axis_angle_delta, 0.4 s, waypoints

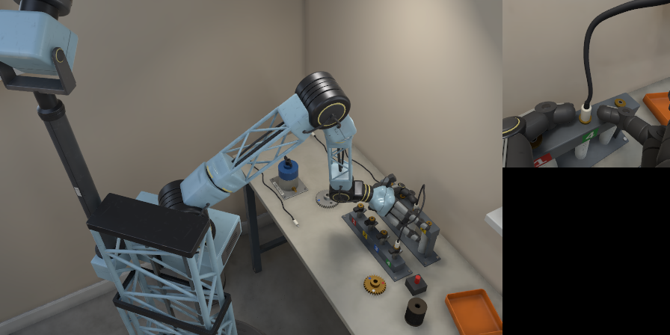R 509 -624 170, 28 -90 -35, -95 -31 3, 28, tips 0 -27 157, 30 118 162, 0 25 160, -30 118 162. Base. Camera -743 -604 1523, 65 31 -70, 36 -93 -7

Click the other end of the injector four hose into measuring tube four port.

position: -0.4 1.0 0.7; gripper: 2.8; thumb: 0.0 0.0 0.0; index: 0.0 0.6 -0.5; middle: 0.0 0.1 0.0; ring: 0.0 0.7 -0.6
base: 0.0 0.0 0.0
